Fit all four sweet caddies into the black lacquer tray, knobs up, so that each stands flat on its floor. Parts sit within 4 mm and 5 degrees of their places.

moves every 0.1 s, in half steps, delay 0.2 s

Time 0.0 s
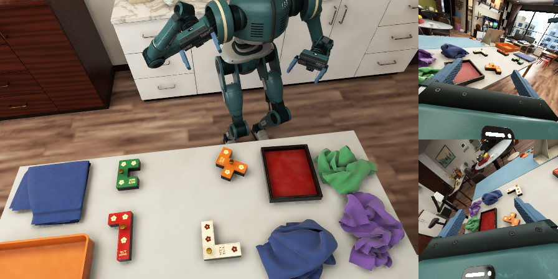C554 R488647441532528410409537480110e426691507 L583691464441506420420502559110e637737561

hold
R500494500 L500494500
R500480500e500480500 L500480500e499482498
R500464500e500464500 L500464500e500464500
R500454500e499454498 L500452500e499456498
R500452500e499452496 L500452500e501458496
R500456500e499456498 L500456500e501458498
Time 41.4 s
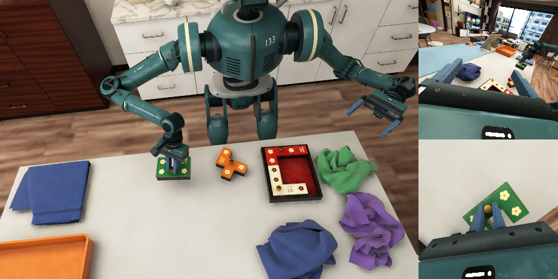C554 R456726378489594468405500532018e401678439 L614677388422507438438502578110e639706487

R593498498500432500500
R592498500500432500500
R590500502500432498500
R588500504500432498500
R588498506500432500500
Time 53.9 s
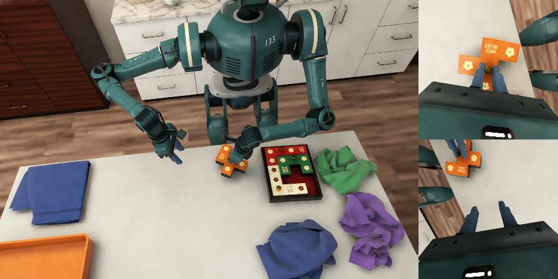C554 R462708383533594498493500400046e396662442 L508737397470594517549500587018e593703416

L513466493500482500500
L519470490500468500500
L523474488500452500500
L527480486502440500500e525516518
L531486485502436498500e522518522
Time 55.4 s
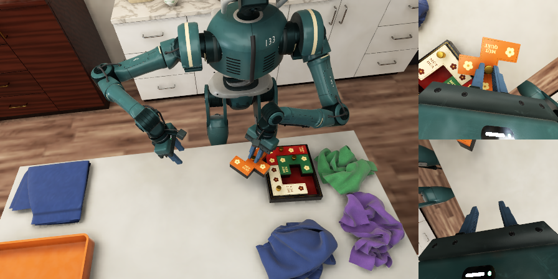C554 R462708383533594498493500400046e396662442 L531724386479594473421500561018e610702420

L541498488502434500500e520454474
L539498487500436498500e514452475
L539500487500436498500e512452475
L541500488500434500500e510448475
L541500490500434500500e508450477
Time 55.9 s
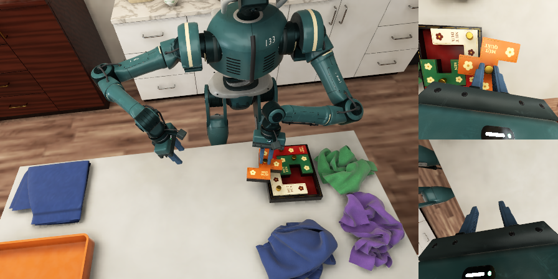C554 R462707383533594498493500400046e396662442 L542724383498594466400500505018e616690414

L541498490500434500500e506448478
L539498491500434500500e504448480
L539498491500434500500e502450482
L539498491500434498500e502448482
L539498491502436498500e503452486
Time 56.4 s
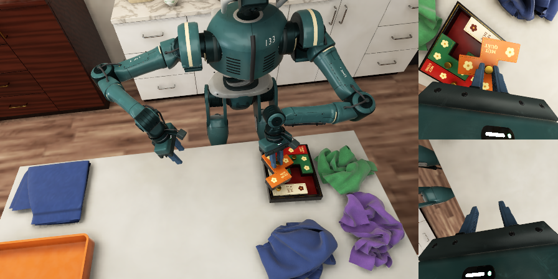C554 R462708383533594498493500400046e396662442 L553724380518594470416499446018e617676408

L539498491500434500500e505472494
L539500493500434500500e506490501
L537500495500436498500e504484498
L537500493500440498500e508486501
L535504493500448498500e512498505
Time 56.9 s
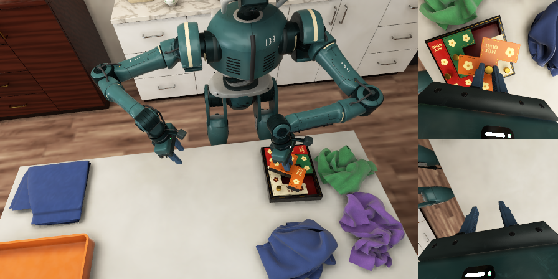C554 R462708383533594498493500400046e396662442 L563724377532594487463499407018e618668406

L535510493500464500500
L531512491498478500500
L525518492
L519524494
L510522497
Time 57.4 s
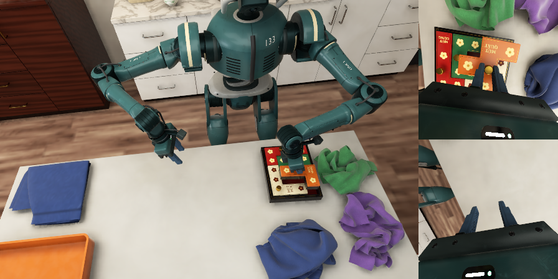C554 R462708383533594498493500400046e396662442 L572726376535594498497499400018e621669408

L504514500
L500506500
hold
hold
hold
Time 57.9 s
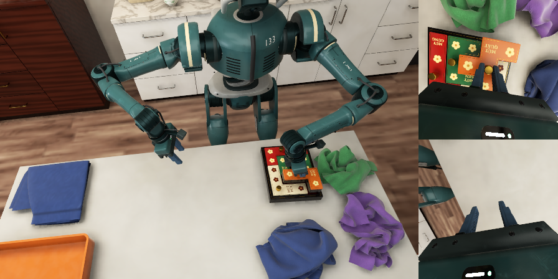C554 R462708383533594498493500400046e396662442 L574731375535594498497499400018e623671409

L498500502500498500500
L498504502
L500506502
L500508502
L500508502
L500508502
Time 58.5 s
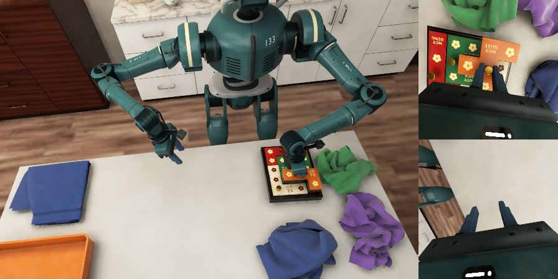C554 R462708383533594498493500400046e396662442 L574732375535594498498499400018e622671409

L500508502
L498510502
L498510502
L500508502
L500508502
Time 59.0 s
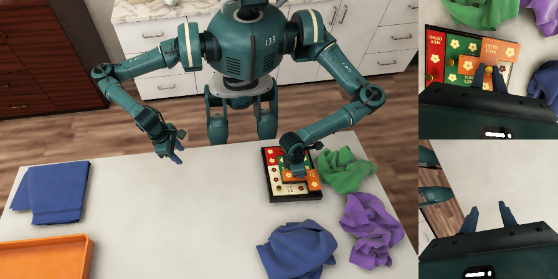C554 R462708383533594498493500400046e396662442 L574735375535594498498499400018e622673409

L500510502
L500510500
L500508500
L500508500500500498500
L500510500
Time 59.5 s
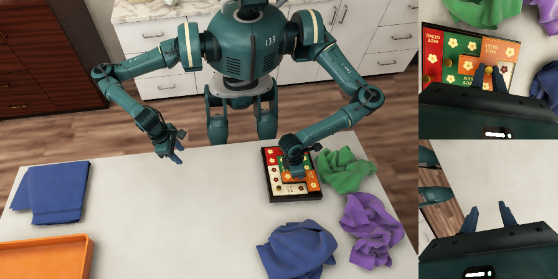C554 R462708383533594498493500400046e396662442 L574738376534594498498499400018e622674410

L500510498500500498500
L500508498
L500508500
L500508500498500498500
L500508500
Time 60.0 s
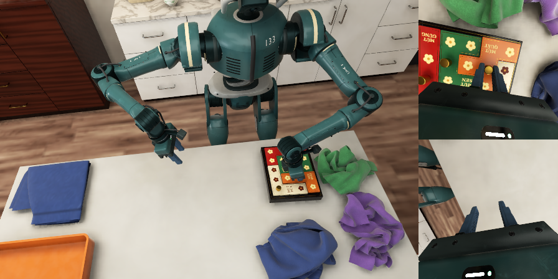C554 R462708383533594498493500400046e396662442 L574740375536593498498499400018e621675410

L498508500500500500500
L500506500
hold
L500502500
hold
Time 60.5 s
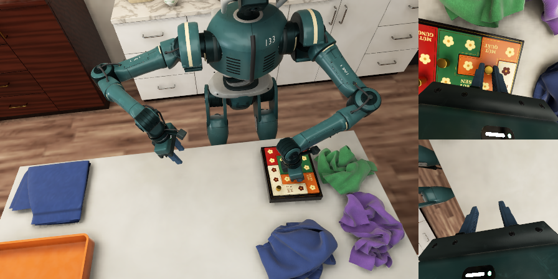C554 R462708383533594498493500400046e396662442 L574742375536593498498498400018e620676410

hold
L500500500
hold
hold
hold
L500500500500500500514
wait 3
L500496500
L500486500
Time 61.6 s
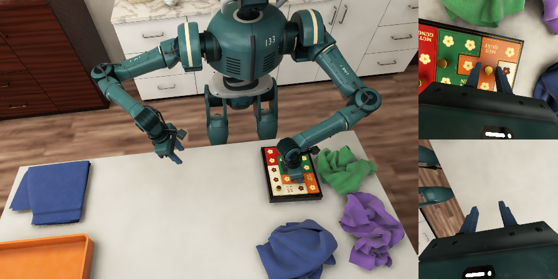C554 R462708383533594498493500400046e396662442 L574742375536593498498498400032e620676410

L502466500
L506440501500502500500
L519420508500504500538
L546414524502510502500
L573420538502518502500
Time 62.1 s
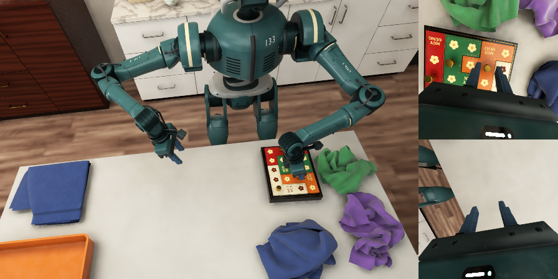C554 R462708383533594498493500400046e396662442 L575732376536593497497498400032e622673409

L590432548502524502500
L594448550502528502500
L590458550502532502500
L582464545502532500500
L567470536502528500500
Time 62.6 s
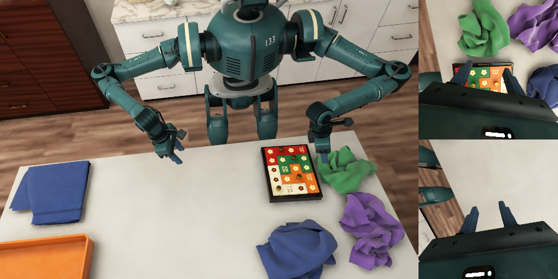C554 R462708383533594498493500400046e396662442 L598713388532594490474499404070e647660430

L550478526502524502500
L533486517502516502500
L519492510502508500500
hold
hold
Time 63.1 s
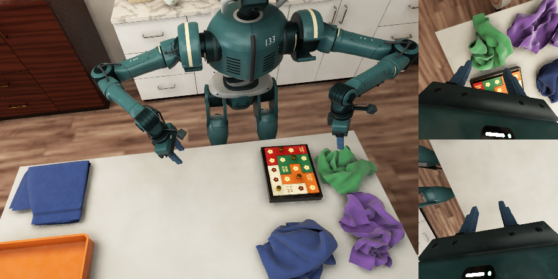C554 R462708383533594498493500400046e396662442 L610708395529595486456499410070e656657445

L500500500500500500500
hold
hold
hold
hold
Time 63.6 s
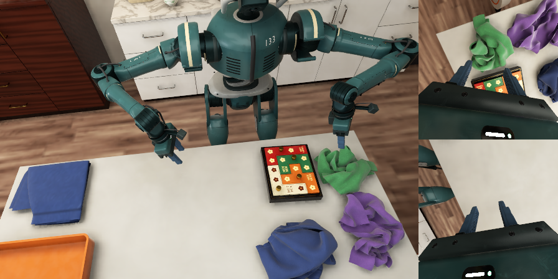C554 R462708383533594498493500400046e396662442 L611707395529595486456500410070e657656447

hold
hold
hold
hold
hold
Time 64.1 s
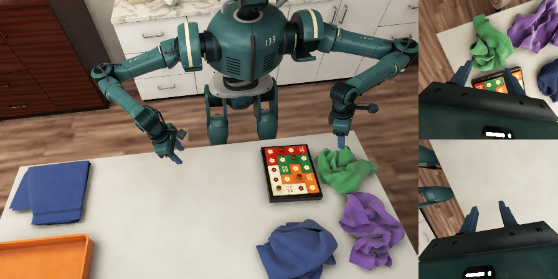C554 R462708383533594498493500400046e396662442 L611707395529595486456500410070e657656447

done
